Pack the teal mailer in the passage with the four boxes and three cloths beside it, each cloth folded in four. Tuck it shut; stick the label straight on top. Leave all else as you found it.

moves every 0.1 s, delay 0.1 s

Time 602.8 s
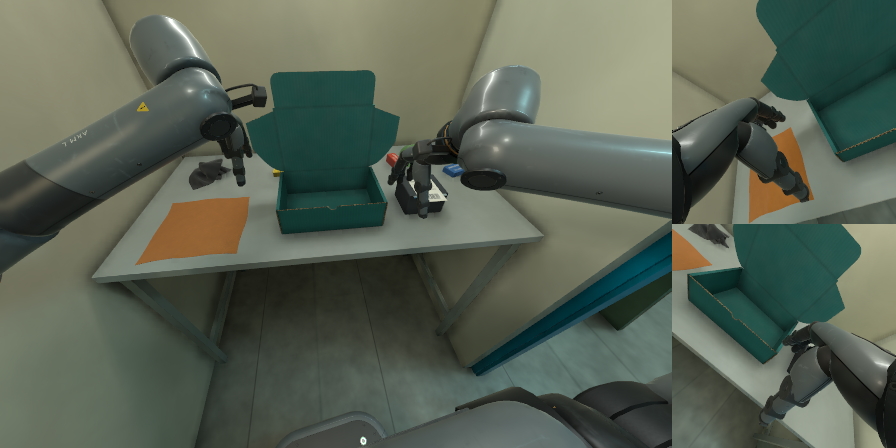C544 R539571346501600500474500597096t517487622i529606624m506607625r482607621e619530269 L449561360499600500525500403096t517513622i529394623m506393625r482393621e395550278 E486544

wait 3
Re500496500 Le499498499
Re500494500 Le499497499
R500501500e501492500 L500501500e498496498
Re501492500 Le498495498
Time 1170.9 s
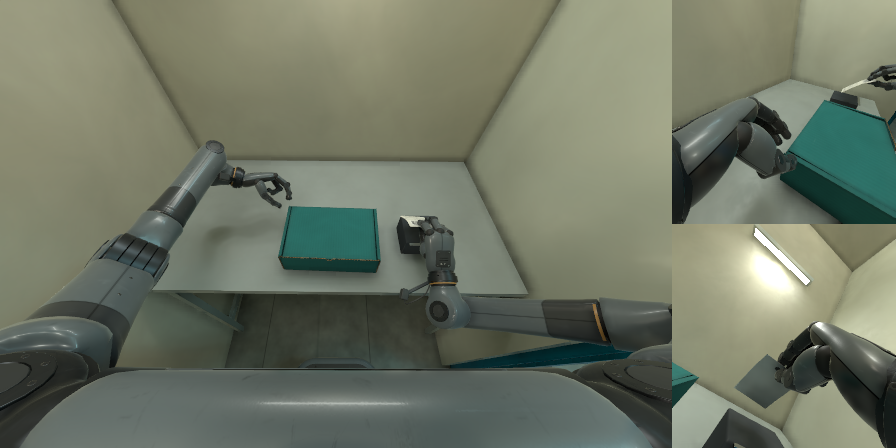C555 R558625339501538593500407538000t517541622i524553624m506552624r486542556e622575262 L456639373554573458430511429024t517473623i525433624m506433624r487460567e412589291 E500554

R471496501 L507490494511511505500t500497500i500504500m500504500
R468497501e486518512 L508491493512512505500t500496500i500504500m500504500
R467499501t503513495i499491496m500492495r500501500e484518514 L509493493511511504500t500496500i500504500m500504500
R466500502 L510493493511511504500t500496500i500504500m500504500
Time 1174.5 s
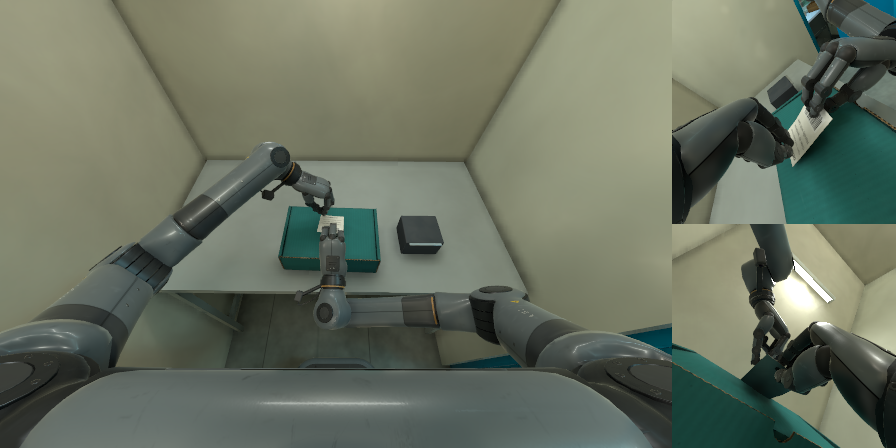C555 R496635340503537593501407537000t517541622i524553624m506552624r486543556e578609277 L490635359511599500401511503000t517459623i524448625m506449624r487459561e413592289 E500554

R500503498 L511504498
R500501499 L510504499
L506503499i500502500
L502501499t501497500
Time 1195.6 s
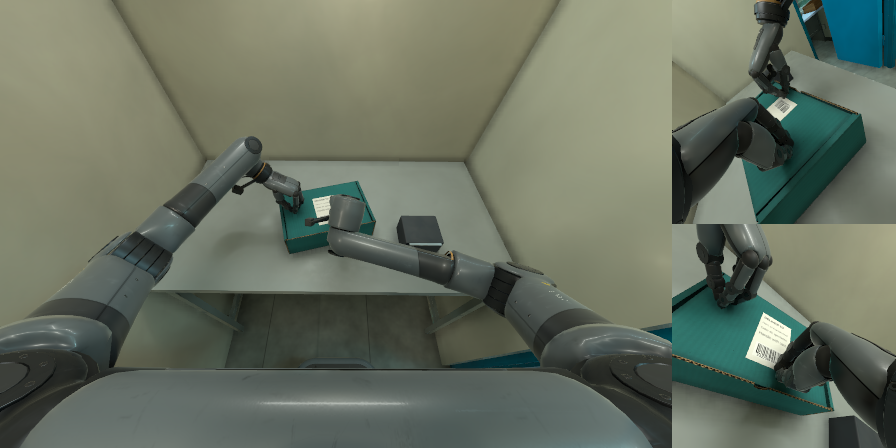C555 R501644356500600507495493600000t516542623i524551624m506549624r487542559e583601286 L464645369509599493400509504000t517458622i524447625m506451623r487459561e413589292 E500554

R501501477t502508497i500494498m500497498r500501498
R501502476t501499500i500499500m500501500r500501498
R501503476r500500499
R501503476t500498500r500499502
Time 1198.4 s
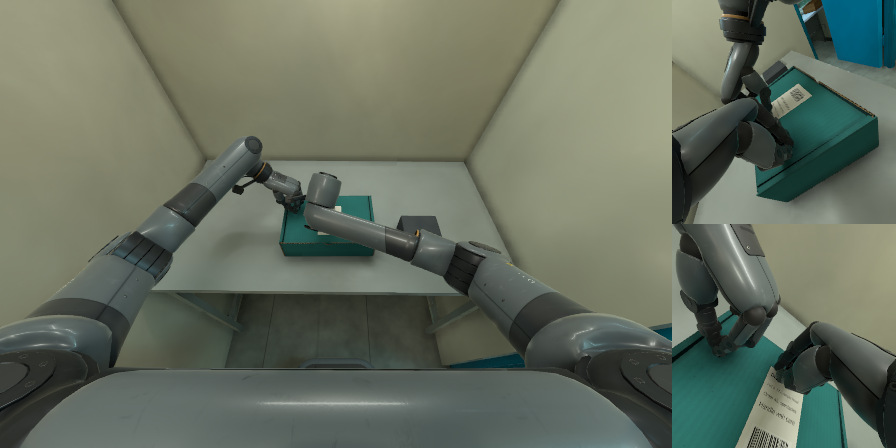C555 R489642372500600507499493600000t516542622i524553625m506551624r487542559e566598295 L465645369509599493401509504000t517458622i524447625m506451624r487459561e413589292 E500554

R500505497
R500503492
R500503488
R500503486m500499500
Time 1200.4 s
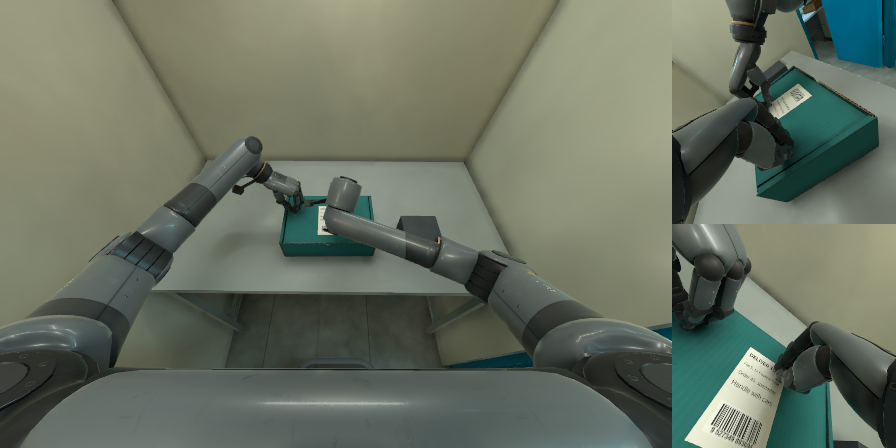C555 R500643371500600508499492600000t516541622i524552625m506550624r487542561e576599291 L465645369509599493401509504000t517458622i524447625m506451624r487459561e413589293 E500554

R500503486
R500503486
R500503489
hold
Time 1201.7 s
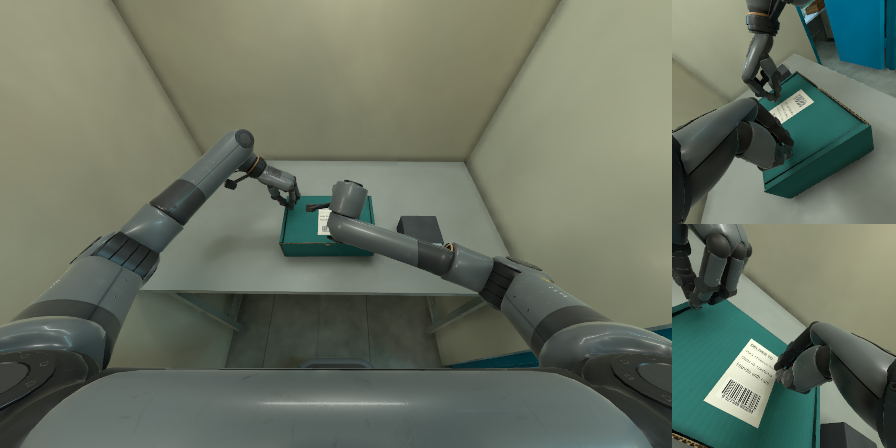C555 R504637362499600509498491600000t516541622i524553625m506551624r487541561e583600286 L461638367510599493401510500000t517459622i524447625m506450624r487459561e408587290 E500554

R529486483508495505500t501496501i500504499m500505500e540494473 L471483486497485492500t500505500i500496499m500495500r500500504
R529487483508495505500t500493500i501508499m500508500r500500502e540490471 L472484485498486492500t500507500i501492500m500492500
R530487483508495505500t500499500i500502499m500502500r500500501 L474485485498486492500t500509500i501490500m500490500
R530488483507495505500t500493500i501507500m500507500 L478487484499486492500t500514501i501485500m500485500
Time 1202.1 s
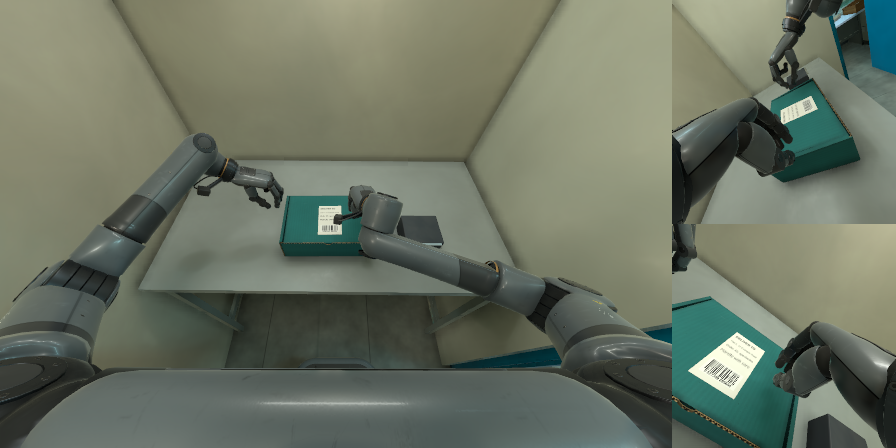C555 R515631356490597520492479597008t517534623i525559624m506559624r487540566e600597275 L450630361523597493405521478011t517468623i525440625m506441625r487460566e396588277 E500554

R530489483507495505500t500489500i501510500m500511500 L481488482500487491500t500517501i502483500m500483500
R530490482508495506500t500484500i501515500m500516500 L484489481501488491500t500518501i502483500m500482500
R530491482507494507500t500482500i502517500m500517500 L486490481501488491500t500518500i502483500m500482500
R531492482507494507500t500482500i502518500m500518500 L487491480500488491500t500518500i502483500m500482500
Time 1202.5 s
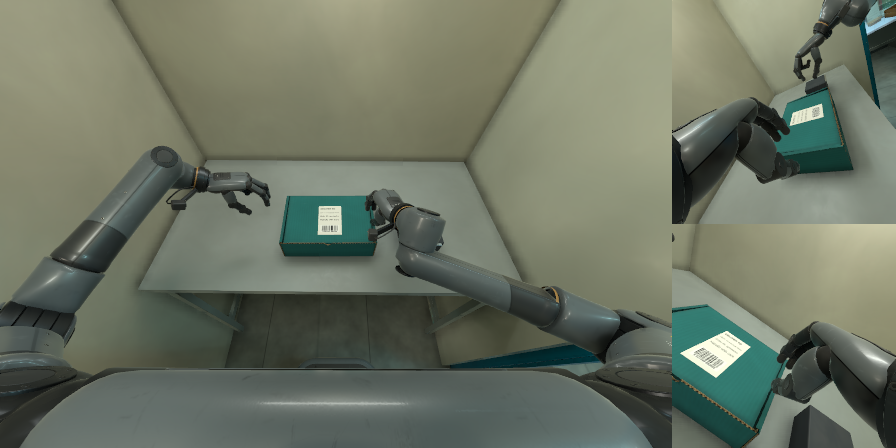C555 R528626349480593530487467593031t517523623i526570624m506571624r487540567e614591258 L442625354536593500414532460048t517486624i527421625m506421625r487460567e388589261 E500554

R531492482507494507500t500482500i502518500m500518500 L488491480500488491500t501515500i502483500m500482500
R530493481507493507500t500482500i501514500m500518500 L487491480501487491500t500516498i501487499m500483499
R530493482507493506500t501485500i502516500m500518500 L488492482501488492500i501492499e495498463
R530493482507494506500t500486498i501513499m500514500 L493495488500493495500i500496498
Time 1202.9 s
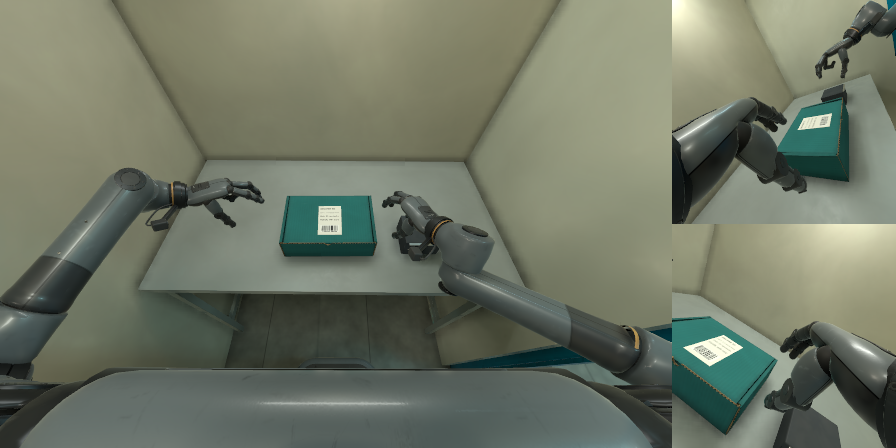C555 R540622341467587537481456588075t517501624i528593625m506594625r487540567e623581239 L437620346547588509429544445092t517507624i529398625m506399625r487460567e384589243 E500554

R529494483506495506500m500508500 L498499496500498498500m500498500
R520498490504497504500i500503499 L500501501
hold
Li500499500
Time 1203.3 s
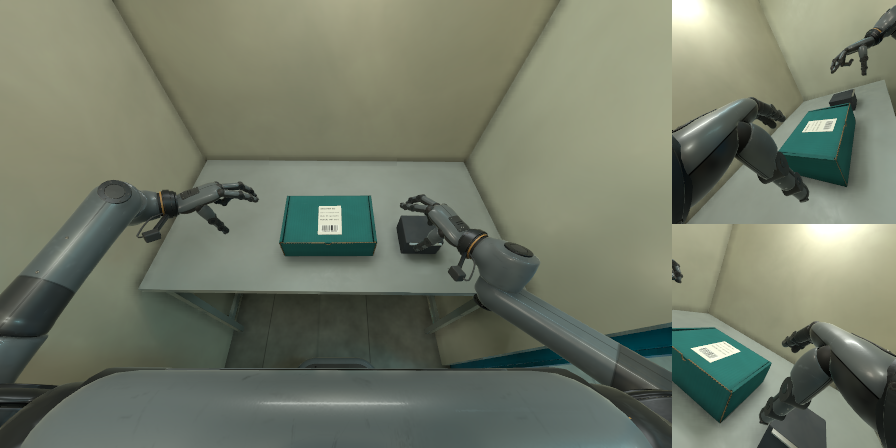C555 R550619335458581541478447582096t517488622i529604624m506607625r487540567e622579221 L435619343550586512434547441096t516513622i529395623m506393624r487460567e383589238 E500554

hold
hold
hold
hold
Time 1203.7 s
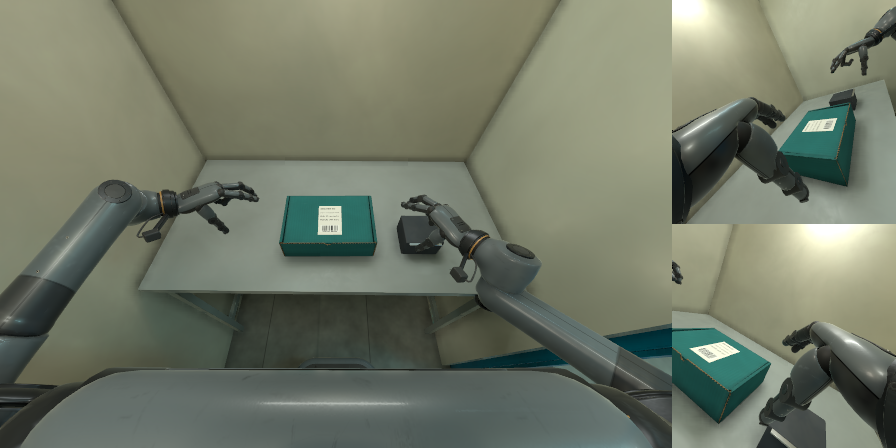C555 R551619335457581541478447582096t516487622i529606623m506607625r487540567e622580221 L435619343550586512434547441096t516513622i529393623m506393624r487460567e384589238 E500554

hold
hold
hold
hold
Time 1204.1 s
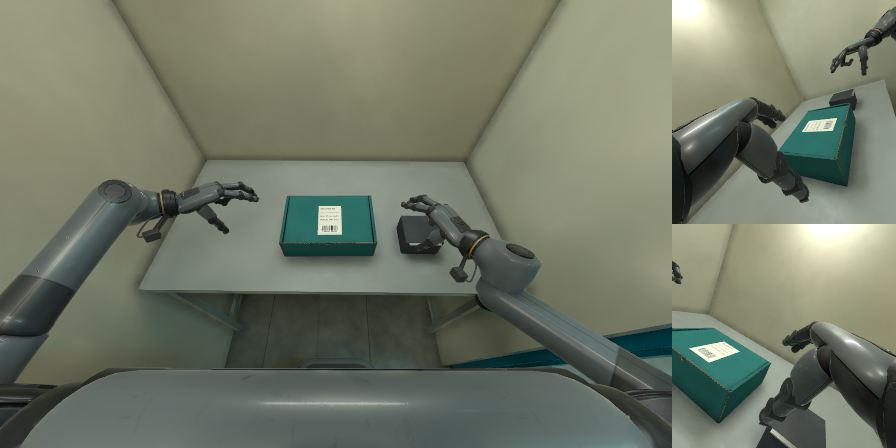C555 R551619335457581541478447582096t516487622i529606623m506607625r487540567e622580221 L435619343550586512434547441096t516513622i529394623m506393624r487460567e384589238 E500554

hold
hold
hold
hold
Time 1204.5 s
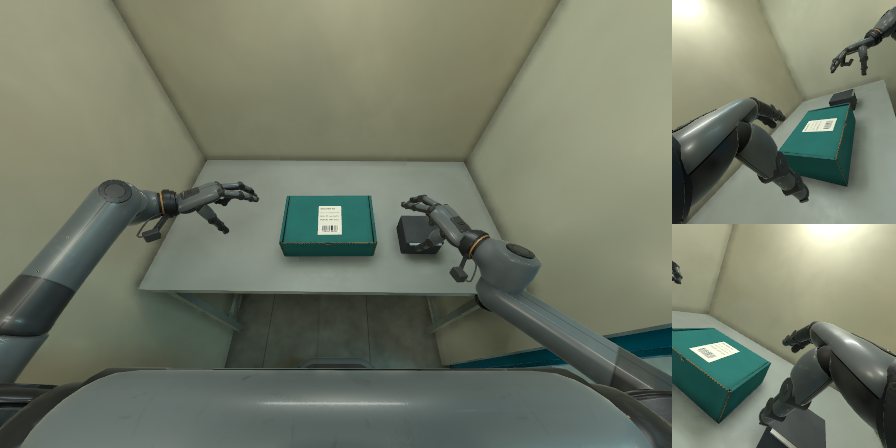C555 R551619335457581541479447582096t516487622i529606623m506607625r487540567e622580221 L435619343550586512434547441096t516513622i529394623m506393624r487460567e384589238 E500554

hold
hold
hold
hold
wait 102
done
